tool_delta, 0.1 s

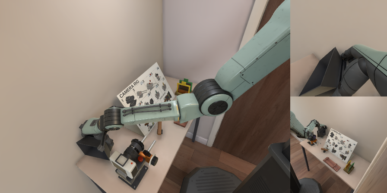R -294 574 399, -10 98 18, -94 -16 32, 115, tips 20 -21 142, 27 134 145, 5 135 145, -16 135 140. Base. Camera 704, -6 63 77, 100 10 0

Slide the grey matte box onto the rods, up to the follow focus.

R500498509500500500500t500500500i501505496m500500500r500500500 B500500500
